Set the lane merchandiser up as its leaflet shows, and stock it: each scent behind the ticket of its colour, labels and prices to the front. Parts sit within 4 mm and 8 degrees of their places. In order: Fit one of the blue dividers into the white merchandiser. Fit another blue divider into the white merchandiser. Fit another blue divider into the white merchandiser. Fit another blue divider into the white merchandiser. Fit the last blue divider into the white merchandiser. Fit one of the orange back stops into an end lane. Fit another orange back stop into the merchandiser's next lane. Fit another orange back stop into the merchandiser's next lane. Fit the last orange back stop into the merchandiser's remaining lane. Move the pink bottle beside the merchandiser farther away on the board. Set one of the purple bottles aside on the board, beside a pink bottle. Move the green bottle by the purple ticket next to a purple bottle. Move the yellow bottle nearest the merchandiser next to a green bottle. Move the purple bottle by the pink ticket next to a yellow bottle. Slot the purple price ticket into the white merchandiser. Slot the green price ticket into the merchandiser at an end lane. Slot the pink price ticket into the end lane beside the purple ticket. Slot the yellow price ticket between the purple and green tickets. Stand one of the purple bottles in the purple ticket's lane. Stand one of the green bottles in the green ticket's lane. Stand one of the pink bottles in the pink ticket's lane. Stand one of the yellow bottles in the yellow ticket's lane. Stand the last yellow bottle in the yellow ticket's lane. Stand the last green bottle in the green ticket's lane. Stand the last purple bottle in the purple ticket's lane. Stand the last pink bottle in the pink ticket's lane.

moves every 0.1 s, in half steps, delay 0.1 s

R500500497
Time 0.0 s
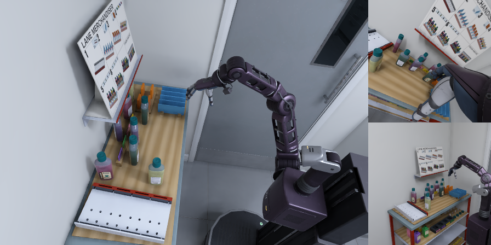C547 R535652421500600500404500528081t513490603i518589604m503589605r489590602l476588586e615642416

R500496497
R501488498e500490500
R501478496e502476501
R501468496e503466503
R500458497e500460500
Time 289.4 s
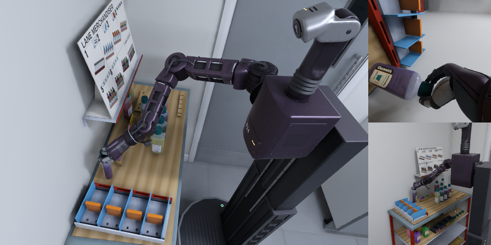C547 R448692377422558522474502403028t513516604i520558606m506557605r492535548l482534543e512626439

R569500495500488497500
R568500496501488498500
R567498501500488500500e517498530
R566496508500490500500
R563496518501490498500
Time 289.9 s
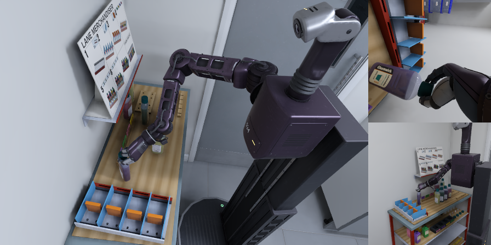C547 R466692377420559514485502401028t513516604i520558606m506557605r492535548l482534543e516626447

R561498527501490498500
R559498536500490500500
R555498540500490500500
R554498542500490500500
R551500542500490500500e549490548
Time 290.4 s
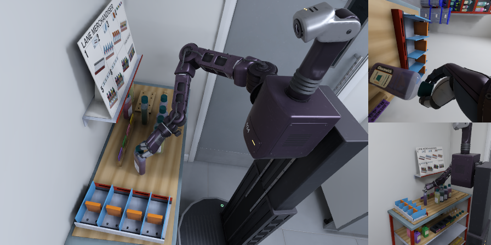C547 R481691387420559506494502400028t513516604i520557606m506557605r492535548l482534543e527625461

R546500538500492500500
R542500534500492500500
R535500527500494500500
R529500521500496500500
R518502515500496500500
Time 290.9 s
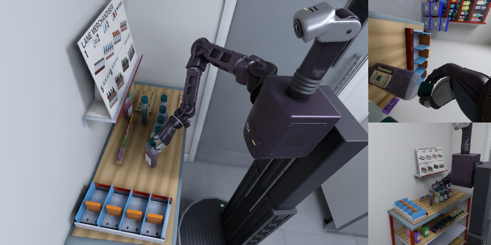C547 R491692396419559501500502400028t513516604i520558606m506557605r492535548l482534543e539624470

R511506509
R505508504
R503508500
R503510497
R503508497
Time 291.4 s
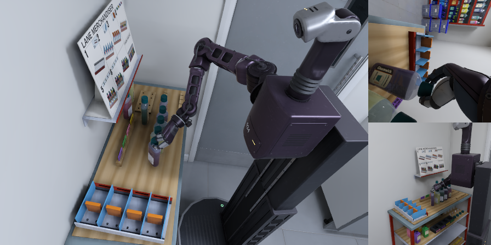C547 R493694397420559500501502400028t513516604i520557606m506557605r492535548l482534543e540625471

Rt500516497r500501499l500501499
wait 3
R501500498
hold
R501500498
hold
hold
R500502497t500508499i500496499m500496499
Rt501500500i500500501m500499500
Rt500498500i500502500m500502500
